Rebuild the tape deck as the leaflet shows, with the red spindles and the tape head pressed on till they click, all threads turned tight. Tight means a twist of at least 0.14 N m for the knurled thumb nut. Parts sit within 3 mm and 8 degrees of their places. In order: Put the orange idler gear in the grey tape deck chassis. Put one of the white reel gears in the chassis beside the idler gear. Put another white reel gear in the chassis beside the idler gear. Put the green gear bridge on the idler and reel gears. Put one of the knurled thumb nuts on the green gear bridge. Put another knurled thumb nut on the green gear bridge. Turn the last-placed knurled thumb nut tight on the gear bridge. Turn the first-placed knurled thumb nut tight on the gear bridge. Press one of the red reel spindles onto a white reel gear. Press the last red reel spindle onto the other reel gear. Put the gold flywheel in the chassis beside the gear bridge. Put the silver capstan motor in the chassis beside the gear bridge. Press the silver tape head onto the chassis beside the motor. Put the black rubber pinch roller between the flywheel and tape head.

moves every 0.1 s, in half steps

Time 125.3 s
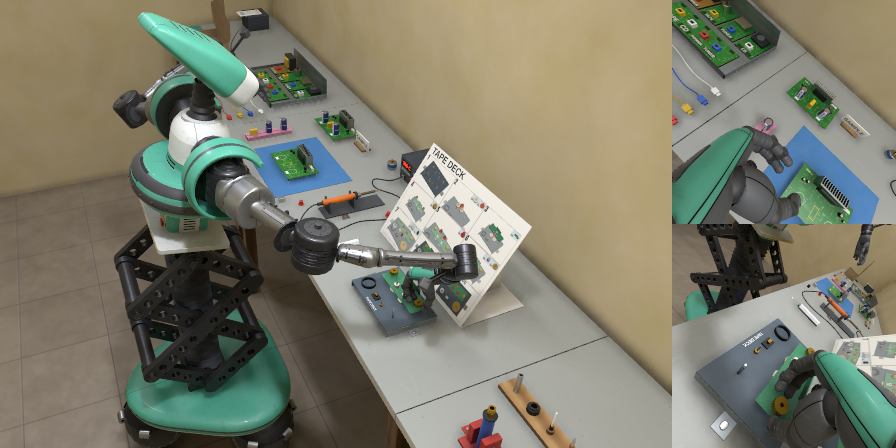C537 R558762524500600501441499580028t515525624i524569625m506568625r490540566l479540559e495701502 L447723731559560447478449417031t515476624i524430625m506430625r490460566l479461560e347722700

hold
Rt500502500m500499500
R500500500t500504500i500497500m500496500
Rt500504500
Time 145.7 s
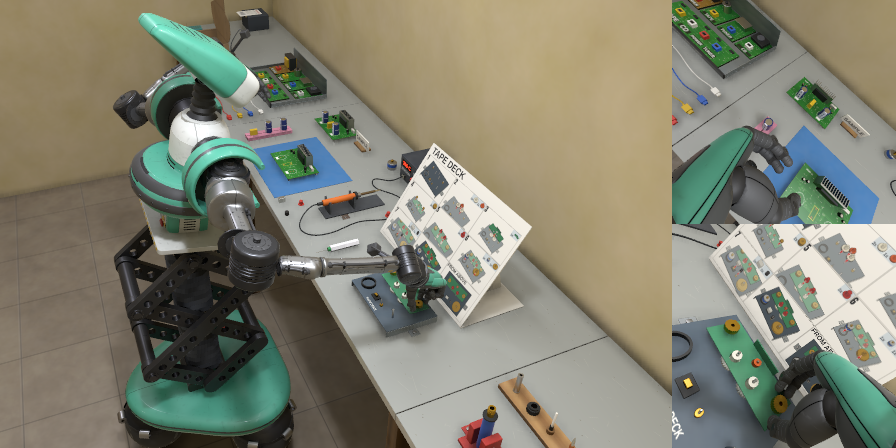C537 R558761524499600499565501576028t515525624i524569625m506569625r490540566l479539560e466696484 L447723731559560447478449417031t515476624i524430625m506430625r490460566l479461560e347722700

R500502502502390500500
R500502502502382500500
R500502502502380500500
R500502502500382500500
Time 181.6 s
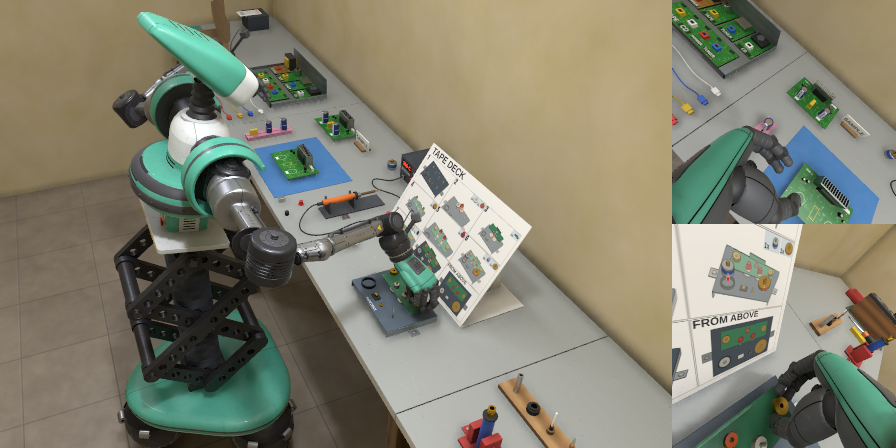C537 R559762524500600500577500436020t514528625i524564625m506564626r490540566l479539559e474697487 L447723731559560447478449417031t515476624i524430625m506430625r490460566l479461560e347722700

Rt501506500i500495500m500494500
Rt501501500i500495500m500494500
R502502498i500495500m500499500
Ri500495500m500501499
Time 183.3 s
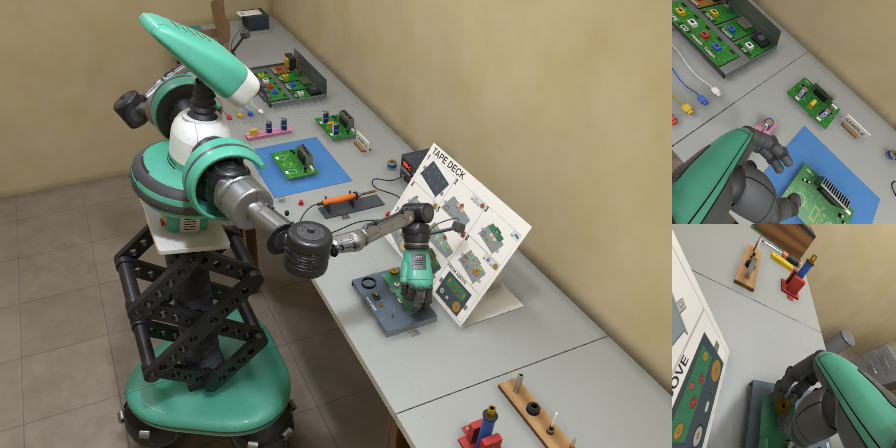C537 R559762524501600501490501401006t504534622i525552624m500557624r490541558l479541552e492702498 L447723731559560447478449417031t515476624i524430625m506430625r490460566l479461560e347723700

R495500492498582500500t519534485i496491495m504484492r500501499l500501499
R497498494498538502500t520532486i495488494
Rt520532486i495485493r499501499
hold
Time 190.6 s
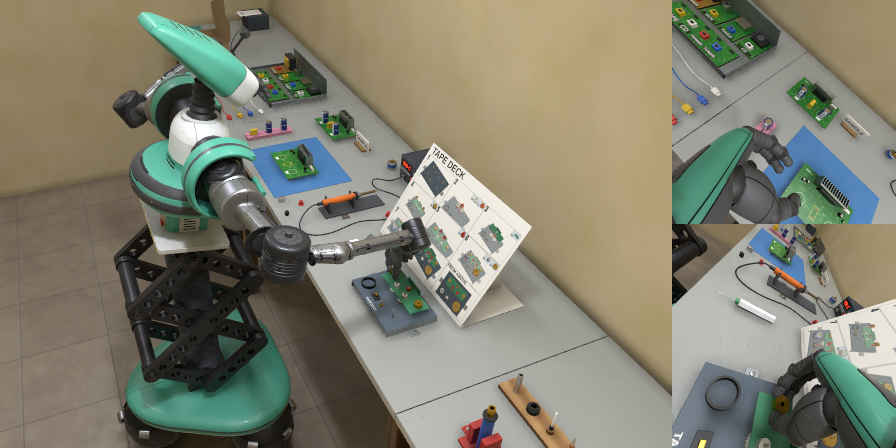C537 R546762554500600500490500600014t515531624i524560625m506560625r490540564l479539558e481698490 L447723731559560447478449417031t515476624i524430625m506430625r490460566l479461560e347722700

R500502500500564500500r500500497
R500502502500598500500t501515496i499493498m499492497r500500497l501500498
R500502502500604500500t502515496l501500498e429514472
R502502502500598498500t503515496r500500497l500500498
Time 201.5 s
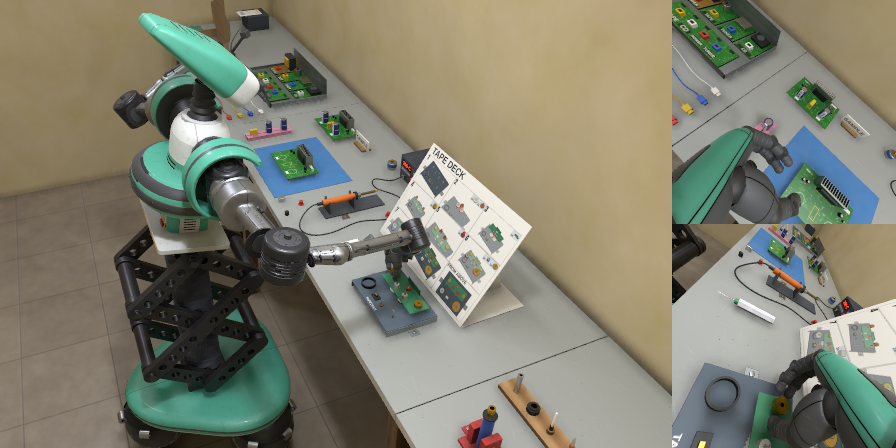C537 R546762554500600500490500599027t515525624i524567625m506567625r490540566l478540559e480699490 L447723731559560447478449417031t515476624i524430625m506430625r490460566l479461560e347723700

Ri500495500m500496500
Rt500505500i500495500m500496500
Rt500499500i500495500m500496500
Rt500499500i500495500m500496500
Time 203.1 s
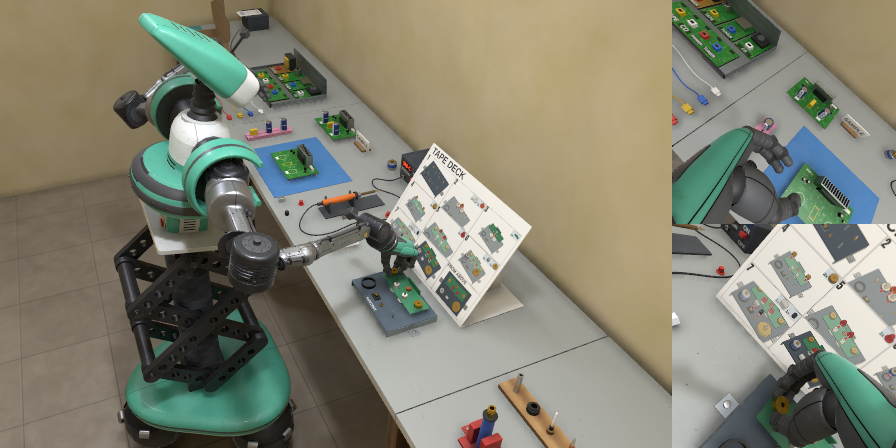C537 R546762554499600500583501556013t514530624i524558625m506560625r490540558l479541553e466698484 L447723731559560447478449417031t515476624i524430625m506430625r490460566l479461560e347723700

R504502498498592498500
R504502498498598498500
R504502498498604498500t504515495r499501499l500501499
R504502496498612498500
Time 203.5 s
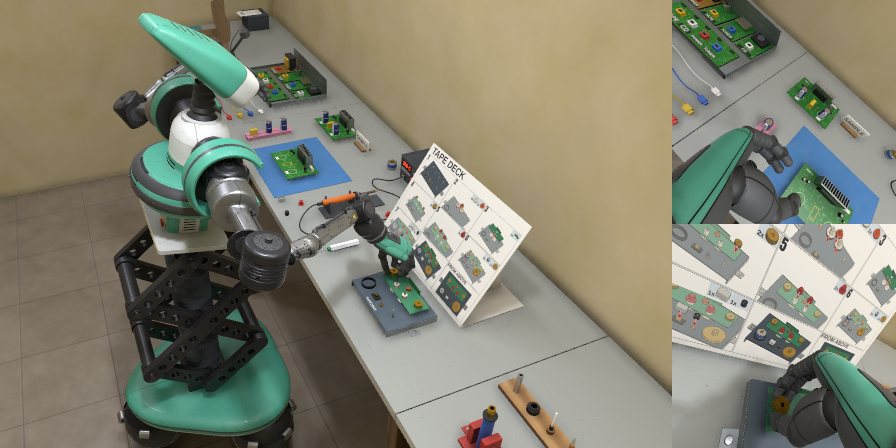C537 R546762554499600500600501500013t514531624i524558625m506560625r490541557l478541552e471698486 L447723731559560447478449417031t515476624i524430625m506430625r490460566l479461560e347723700

R504502496498618498500
R503500494498620500500t504515496r500501499l500500499e602504561
R501500494496618500500
R501500494496618500500
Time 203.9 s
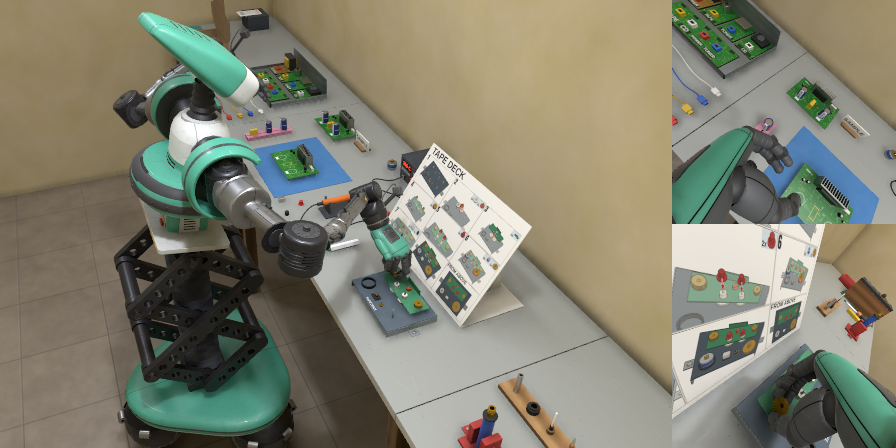C537 R546762553500600502568501427014t516529624i524557625m506559624r490542556l478542551e489699496 L447723731559560447478449417031t515476624i524430625m506430625r490460566l479461560e347722700

R500500496496620500500
R498500496496618502500e562506569
R498498498496590502500
R500498498498546502500
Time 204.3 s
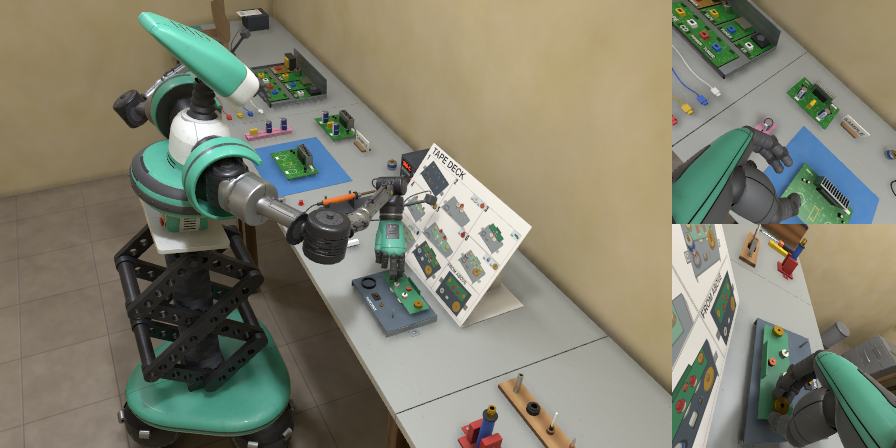C537 R546762553500600500499500400013t516529625i524557625m506559624r490542556l478542551e501700509 L447723731559560447478449417031t515476624i524430625m506430625r490460566l479461560e347722700

hold
hold
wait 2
Rt502517495i499496499r500501500
Rt501516496m500496499
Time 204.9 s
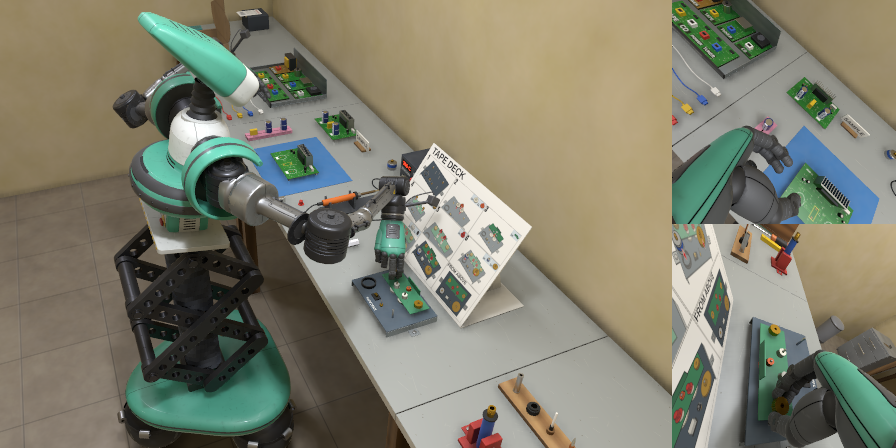C537 R546762553500600500493500400014t516529625i524558625m506559624r490542556l478542551e502701510 L447723731559560447478449417031t515476624i524430625m506430625r490460566l479461560e347722700

R500496500t501508498i499498499m500498499e502490502
R500490504t501500500i500500499m500500499r500499500e504486504
R500488504500472500500t500499500i500501500m500501500e493486491
R500492502500426500500t500498500i500501500e473490466
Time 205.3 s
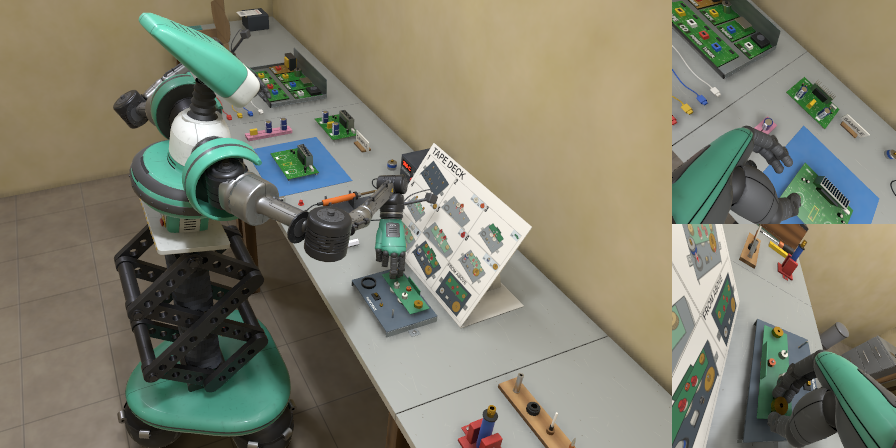C537 R546761553500600500506500400017t516528625i524560625m507561625r490542556l478542551e502699509 L447723731559560447478449417031t515476624i524430625m506430625r490460566l479461560e347722700

R498494502502394500500t500497500i500501500m500501500e451494444
R496500500502384502500t500496500i500503500m500502499
R498500500502382500500t500496500i500508500m500507499r500498502l500499501
R498500500500382500500t500498500i500508500m500507500r500499506l501498505
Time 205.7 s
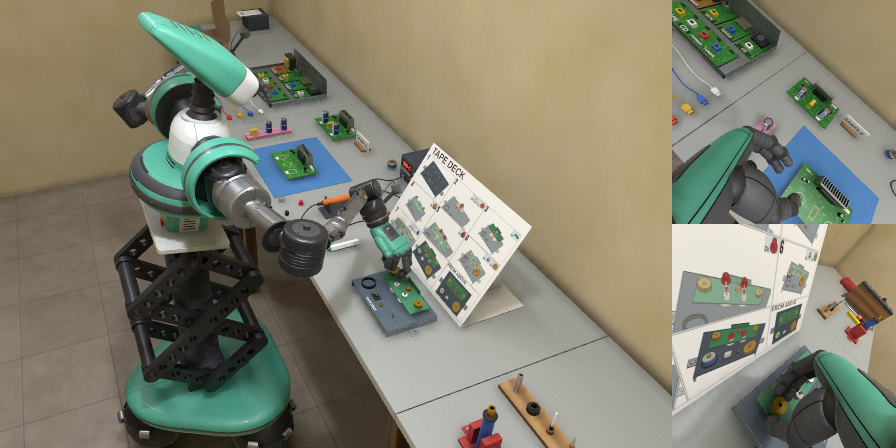C537 R546761554500600500577500436026t516524625i524565625m507566624r490541557l478541551e489698497 L447723731559560447478449417031t515476624i524430625m506430625r490460566l479461560e347722700

R498500500500384500500t499500500i500505500m500505501r500499505l501499504
R498500498502384500500m500501501l501499506
R498500498502388500500r500500502e408504456
R498502498502394500500r500500502l500499504
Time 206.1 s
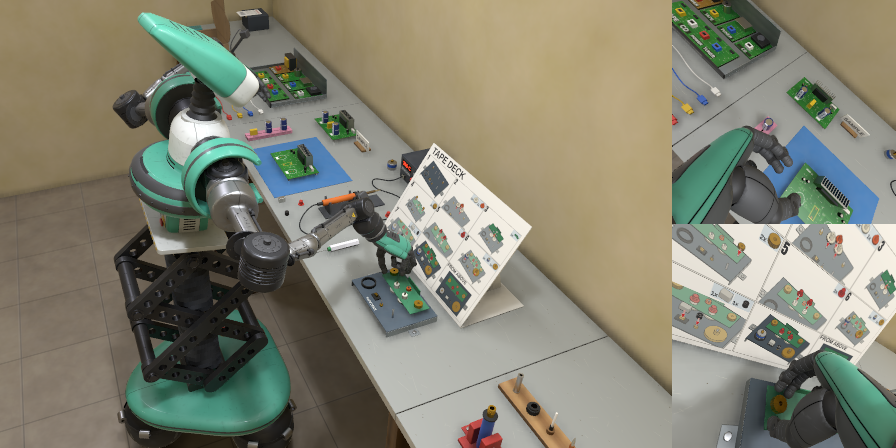C537 R545761554500600499600501502029t515525625i524568625m507568625r490540562l479539557e470699485 L447723731559560447478449417031t515476624i524430625m506430625r490460566l479461560e347722700

R500504498504402502500r500500502l500500502
R504502498504408502500r500500502
R504502498504412502500r500500502
R502500500504412500500r500500502
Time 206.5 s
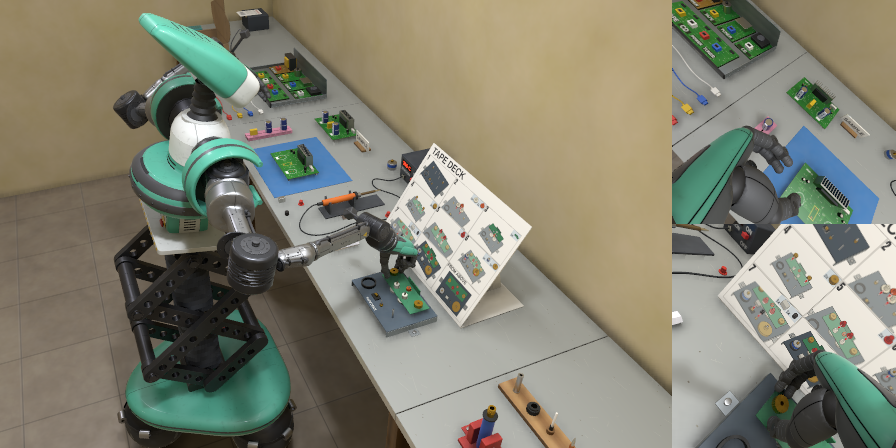C537 R546761553499600499577501564028t515525625i524568625m507568625r490540565l478539559e465698484 L447723731559560447478449417031t515476624i524430625m506430625r490460566l479461560e347723700

R502502500502412500500
R502502500502408500500
R500502502502400500500
R500502502502394500500
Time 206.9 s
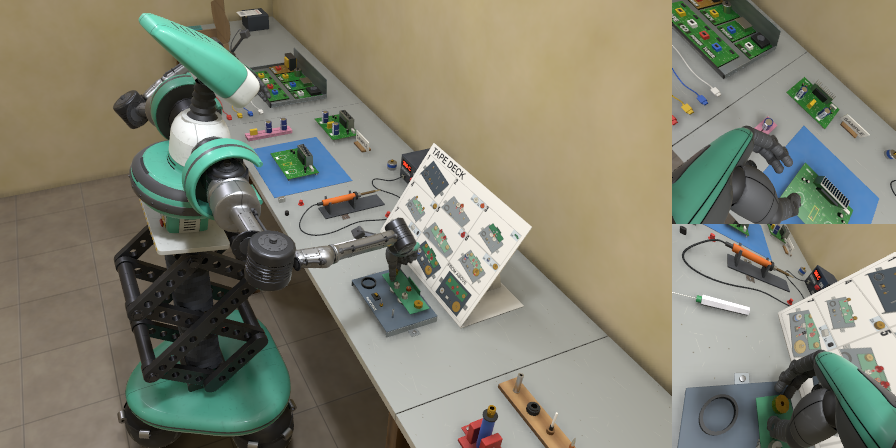C537 R546762554500600500514500599028t515525625i524568625m507568625r490540566l479539559e473699487 L447723731559560447478449417031t515476624i524430625m506430625r490460566l479461560e347723700

R500500502502424500500
Rt500501500m500501500
R498500500500494500500
hold
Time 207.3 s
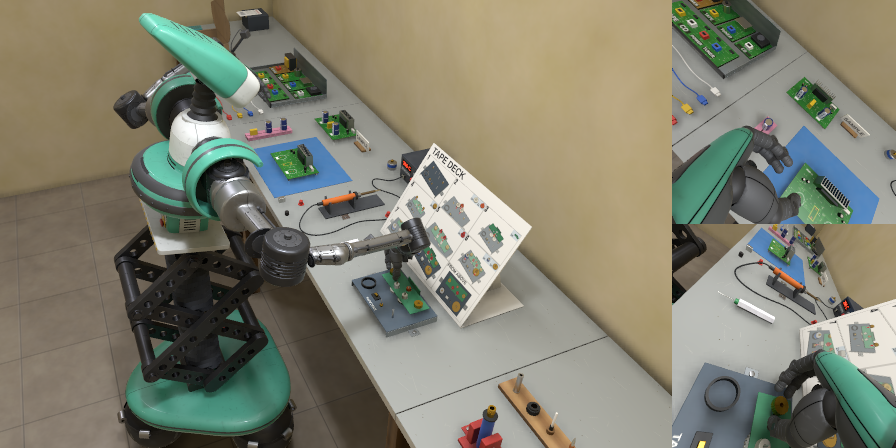C537 R546762554500600500489500599028t515525625i524568625m507569625r490540566l479539559e480699490 L447723731559560447478449417031t515476624i524430625m506430625r490460566l479461560e347723700

Rt500503499i500498500m500497500
Rt500506500i500496500m500495500
Ri500496500m500495500
Rt500501500i500496500m500495500
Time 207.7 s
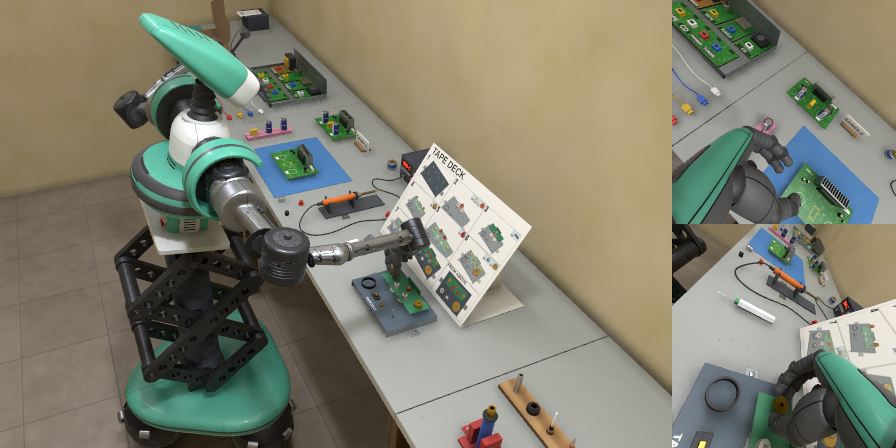C537 R546762554500600500490500599020t515529625i524564625m507564625r490540566l479539559e480699490 L447723731559560447478449417031t515476624i524430625m506430625r490460566l479461560e347723700

Rt500499500i500496500m500495500
Ri500496500m500495500
Ri500495500m500497500
Ri500495500m500500499
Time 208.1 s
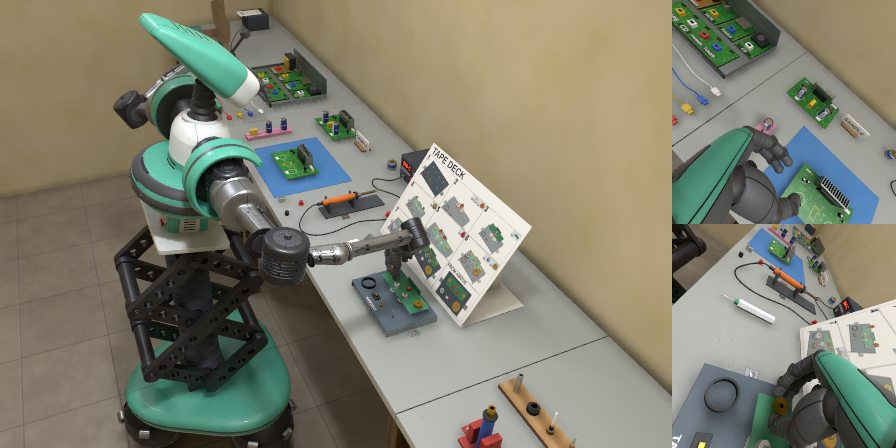C537 R546762554500600500490500599018t515527625i524559625m507560626r490540566l479539559e480699490 L447723731559560447478449417031t515476624i524430625m506430625r490460566l479461560e347723700

Ri500495500
Rt500503499i500499500m500499499
Rt501508498i499498499m500495499
Rt501513497i498496498m499494498r500500497l500500497
R500500498500504500500t501510497l501500497
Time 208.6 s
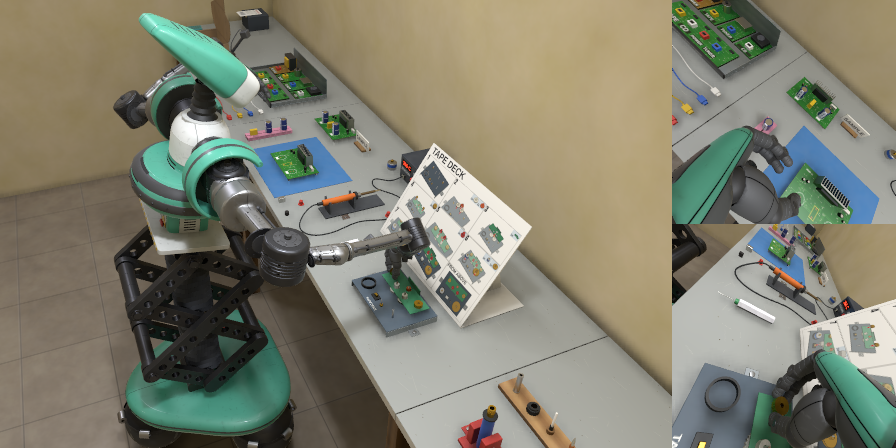C537 R546762554500600500490500599015t515529624i524558625m506560625r490540564l478539558e480699490 L447723731559560447478449417031t515476624i524430625m506430625r490460566l479461560e347723700

R500502500500542500500t501511497i499495498r500500497
R502502500498584500500i499494498m500494498r500500497l501501498
R502500500500602500500t501511497l500500498
R502502500500598500500t502512497i499493498m500493498r500500497l500500498e444500477 Le502500500
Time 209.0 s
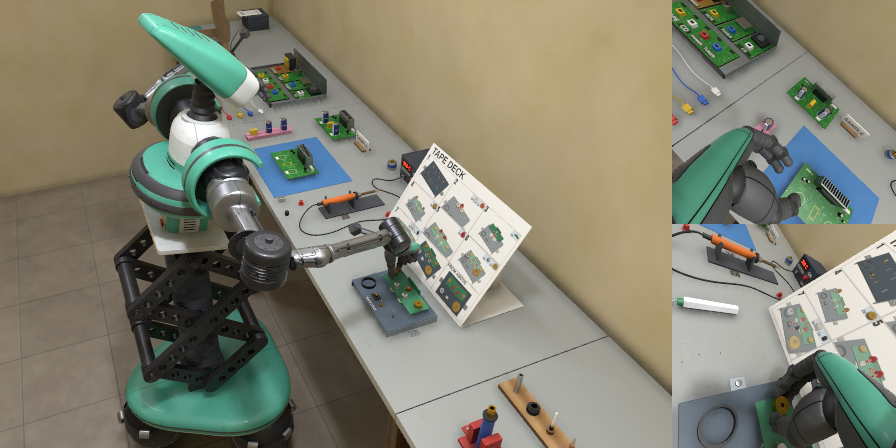C537 R546762554500600500543500590014t514530624i524558625m506560625r490540561l479540555e471698486 L447723731559560447478449417031t515476624i524430625m506430625r490460566l479461560e347723700

R502502500500592500500t502514496m500492497r500500497l500500498
R504502500498588500500l500501498
R502502498498588500500i498494498r500501497l500501498
R502502498498590500500l500501498
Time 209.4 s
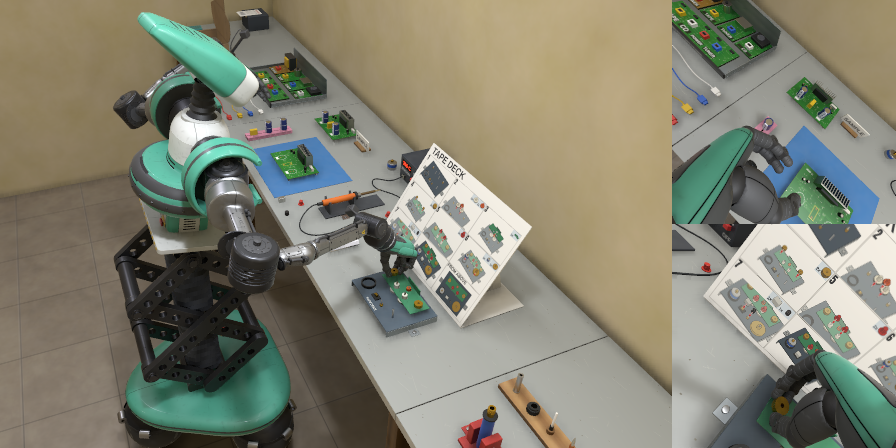C537 R546762554499600500588501548013t514530624i524557625m507559625r490540558l479541552e466698484 L447723731559560447478449417031t515476624i524430625m506430625r490460566l479461560e347723700

R504502498498596498500
R504502496498600498500r499501499l500501499
R502502496498608498500
R502502496498616500500
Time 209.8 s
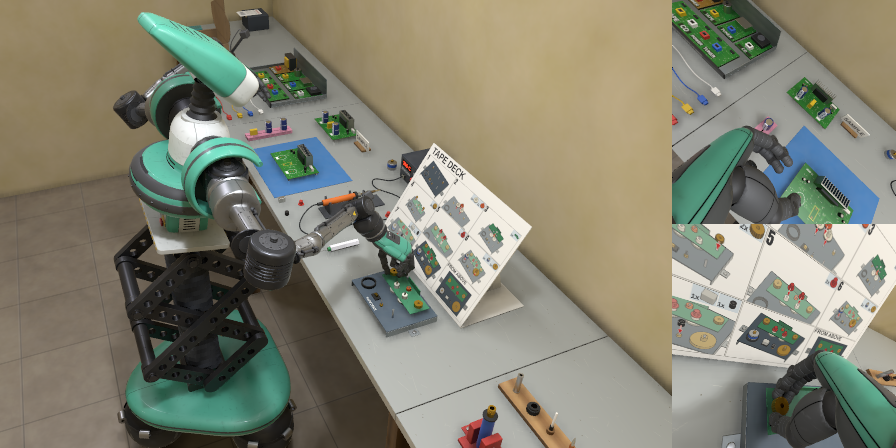C537 R546762554500600500598500478013t515529624i524557625m507559625r490541556l478542551e473698487 L447723731559560447478449417031t515476624i524430625m506430625r490460566l479461560e347723700

R502502496498618500500r500502499
R499500494498618500500e598506568
R499500494498618500500
R500500496498618502500
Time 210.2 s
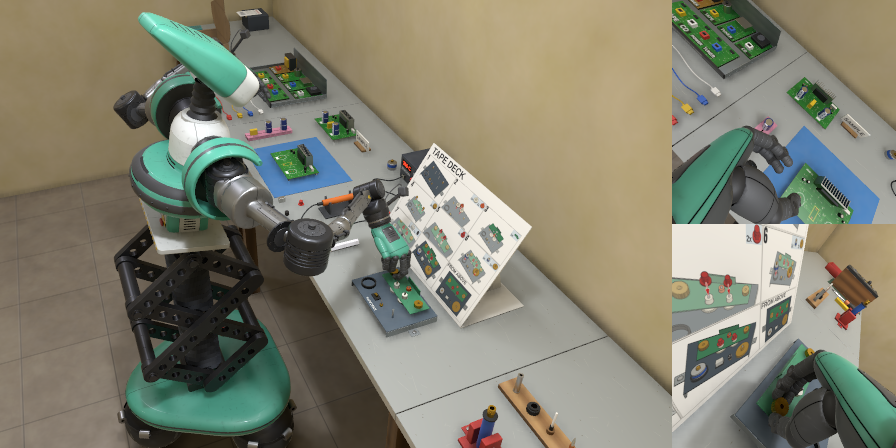C537 R547762553501600501559500419014t515529624i523557625m507558625r490543556l478542551e492700499 L447723731559560447478449417031t515476624i524430625m506430625r490460566l479461560e347723700

R498500496498618502500e566504568
R498500498498606502500
R498498498498564502500
hold
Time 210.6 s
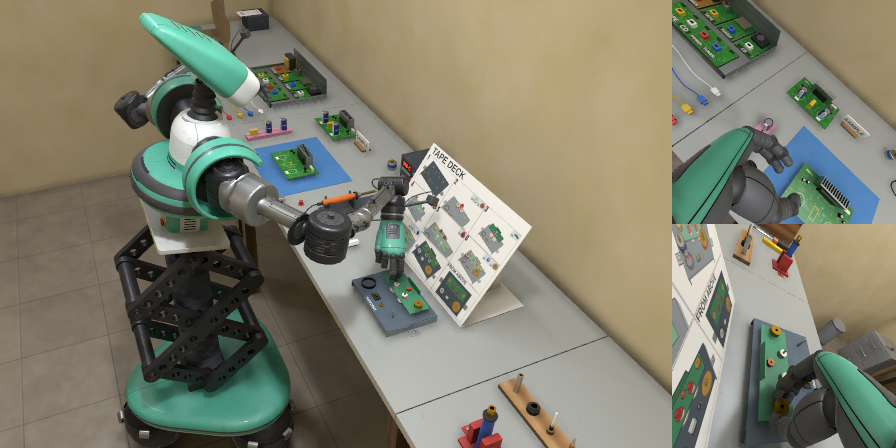C537 R546762553500600500493500400014t514529624i523556625m507558625r490543556l478542551e502701509 L447723731559560447478449417031t515476624i524430625m506430625r490460566l479461560e347723700

hold
R498494502t502514496i499496498m499494497e502488504
R499490506500494500500t501506499i500498499m500497499e502482502
R501490506502454502500t500499500i500499500m501500500e486484481
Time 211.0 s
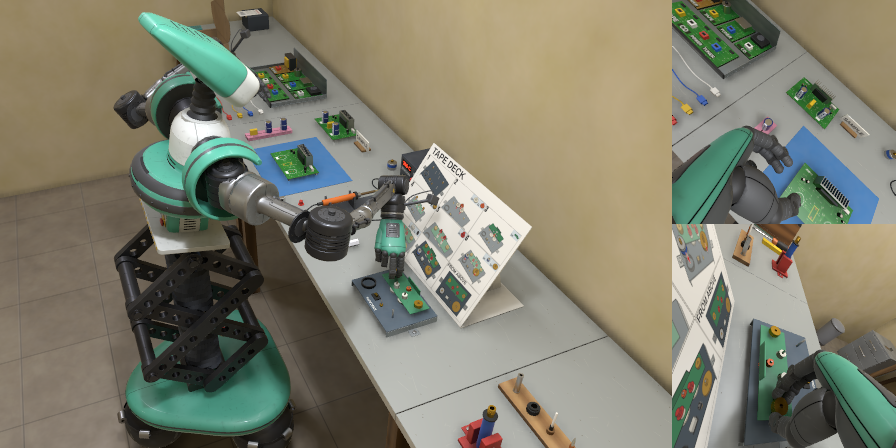C537 R546761553500600499494499400014t515529624i524558625m506559625r490543556l478542551e502699510 L447723731559560447478449417031t515476624i524430625m506430625r490460566l479461560e347723700

R498494504502412502500i499500500m501500500e466490459
R498494502502388500500t499497500i499500500m500501499
R496496502502382500500t499497500i500501499m499501499
R496500500502382502500t500496500i500502499m499503499
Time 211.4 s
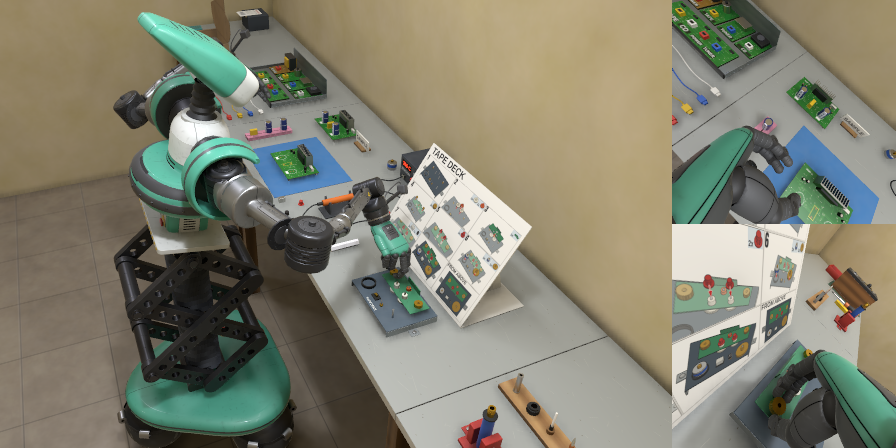C537 R546761554500600500568500427020t514526624i524561626m506562625r490543556l478542551e492698499 L447723731559560447478449417031t515476624i524430625m506430625r490460566l479461560e347723700

R498500500502382502500i500509499m500508500r500498504l501498502
R498500500502382500500t501499500i500509499r500499504l500499503
R498500500502382500500t501501500i500507500m500504500r500498507l501498506
R498500498502388500500i500502501r500500504
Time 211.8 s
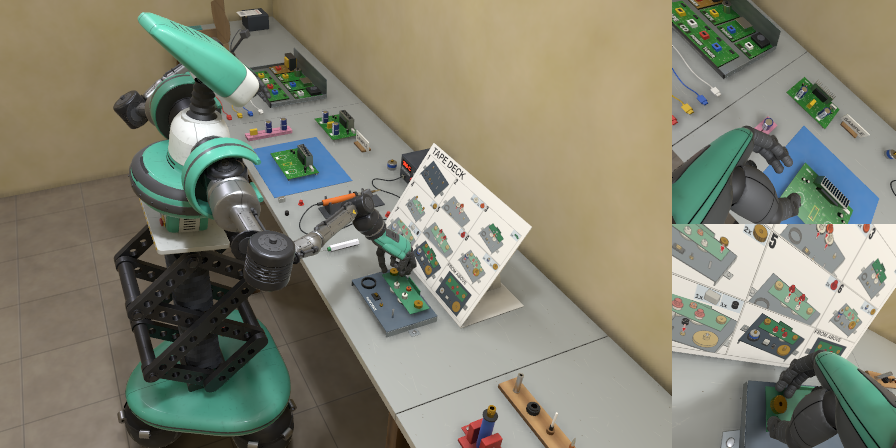C537 R546761554499600499600501500030t515524624i524570625m506569625r490541561l479540556e473699487 L447723731559560447478449417031t515476624i524430625m506430625r490460566l479461560e347723700

R500502498504396500500i500499501l500499502
R502504498504404500500r500500502l500500502
R502502498504410500500r500500502
R502502498504412500500
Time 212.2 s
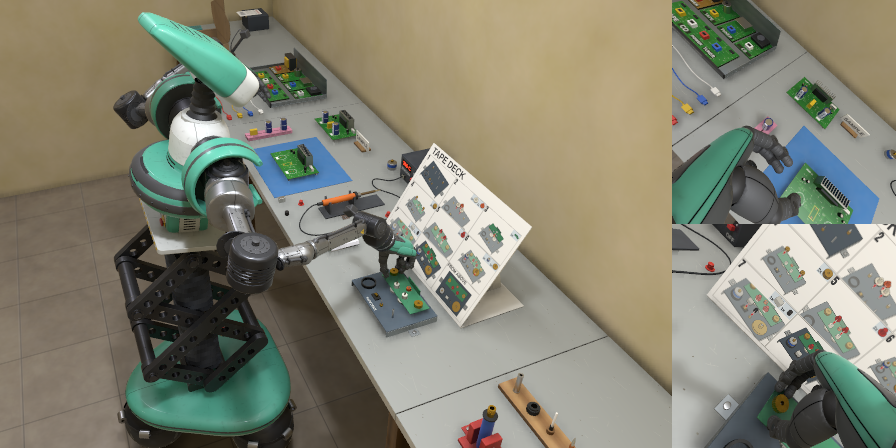C537 R545761553499600499583501556028t515525624i524568626m506568625r490541564l478539558e465698483 L447723731559560447478449417031t515476624i524430625m506430625r490460566l479461560e347723700

R502500500504412500500r500500502l500500502
R502500502504412500500
R502500502502406500500r500499501
R502502500502394500500
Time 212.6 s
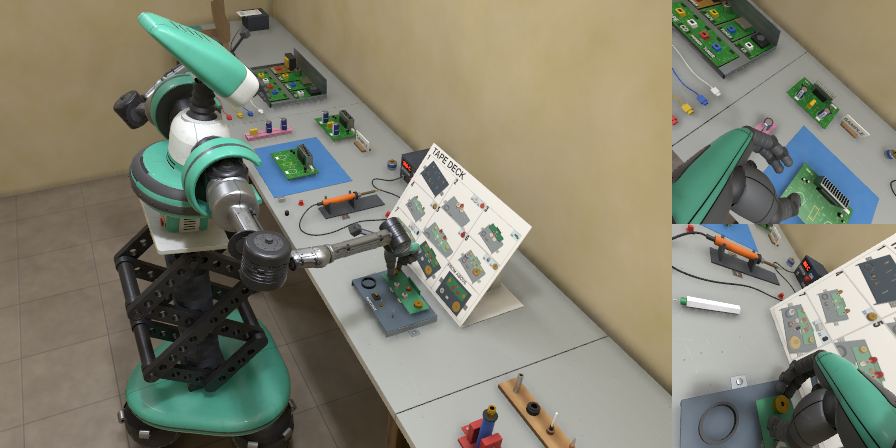C537 R546762553500600499534501594028t515525624i524568626m506568625r490541566l478539560e471698486 L447723731559560447478449417031t515476624i524430625m506430625r490460566l479461560e347723700

R500502502502402500500l501500500
R500500502502442500500
hold
hold
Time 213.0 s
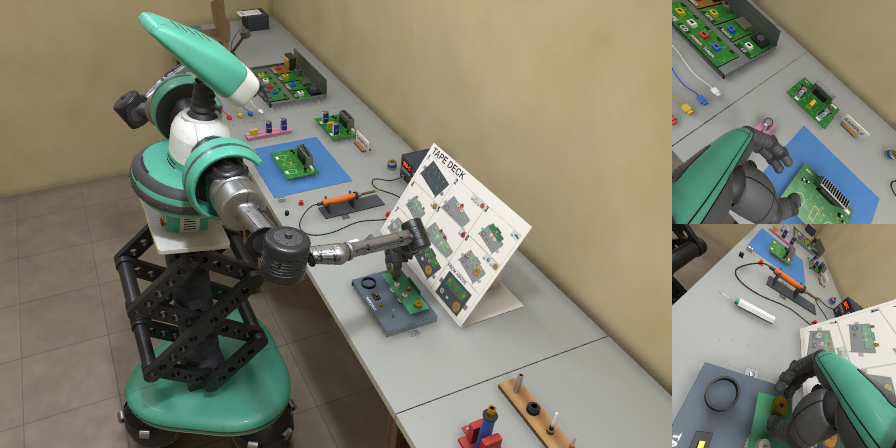C537 R546762554500600500489500599028t515525624i524568626m506568625r490540566l479539560e480699490 L447723731559560447478449417031t515476624i524430625m506430625r490460566l479461560e347723700

Rt499501500i500498500m500499500
Rt500505500i500495500m500495500
Ri500495500
Ri500494500m500495500
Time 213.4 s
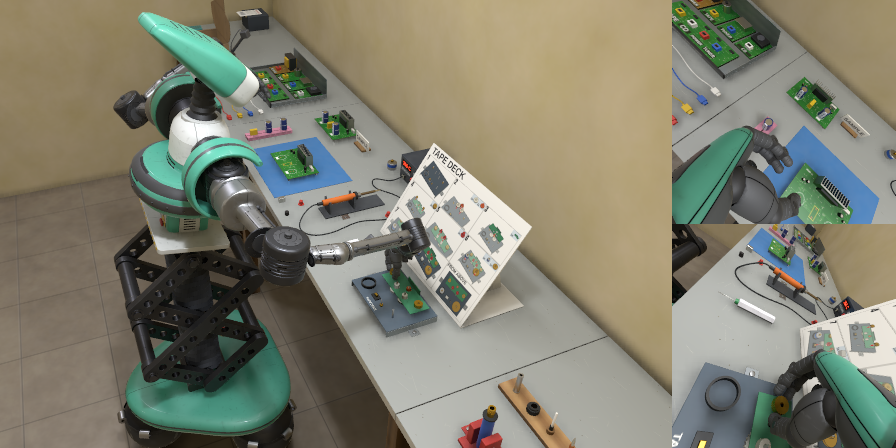C537 R546762554500600500489500599020t515528624i524564626m506564625r490540566l479539560e480699490 L447723731559560447478449417031t515476624i524430625m506430625r490460566l479461560e347723700

Rt500504500i500494500m500495500
Rt500499500i500494500m500495500
Ri500494500m500495500
Rt500504499i499498499m500499499
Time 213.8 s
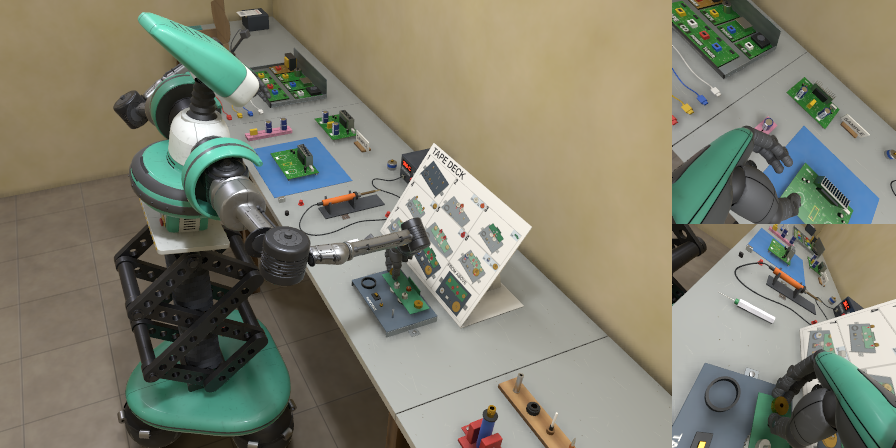C537 R546762554500600500489500599016t515527625i524558626m506560626r490540566l479539560e480699490 L447723731559560447478449417031t515476624i524430625m506430625r490460566l479461560e347723700

Rt501512497i499497498m500498498r500500498l500500498
Rt501517495i499495497m500496497r500500497
R500500500500502500500t501512497i499496498m500497498l501500497
R500500502500536500500t500509498m500496499r500500497
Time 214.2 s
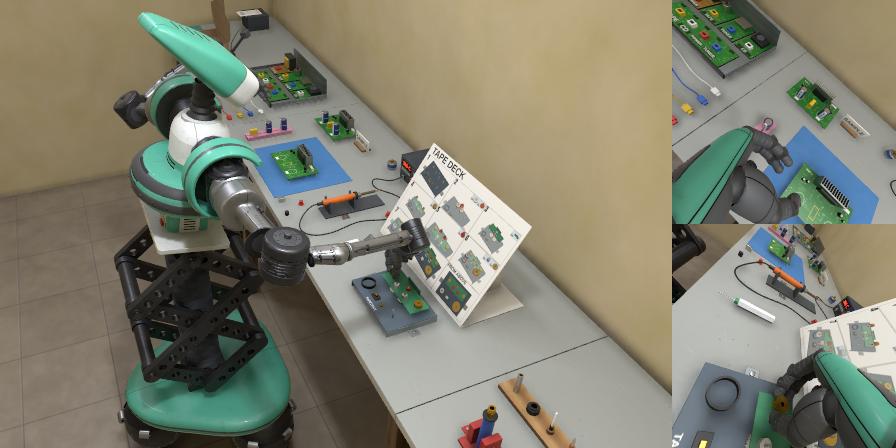C537 R546762554500600500492500600014t515531624i524559625m507561625r490540563l479539557e480699490 L447723731559560447478449417031t515476624i524430625m506430625r490460566l479461560e347723700

R500500502498580500500i499495499r500500497l501500497
R500500502500602500500t501511497e431502468 Le500498500
R502502500500598500500t502509498r500500497l500500498
R504502500500592500500t503511497i499495498m499494498l500500498
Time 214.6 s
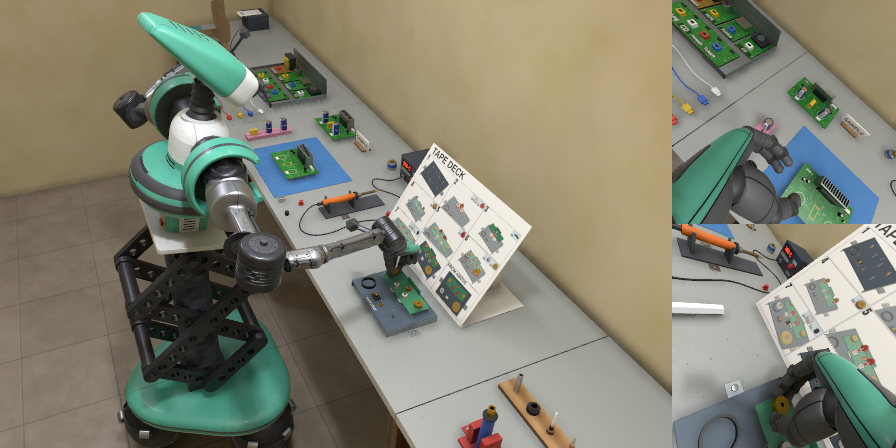C537 R546762554499600500555501583014t514530624i524559626m507561625r490540560l479539554e469699485 L447723731559560447478449417031t515476624i524430625m506430625r490460566l479461560e347723700

R504502500498590500500t503513497i499494498r500501497l500500498
R504502500498588498500t503514496m499494497l500501498
R506502497498590498500
R507502493500596498500i497495498r499501499l500501499
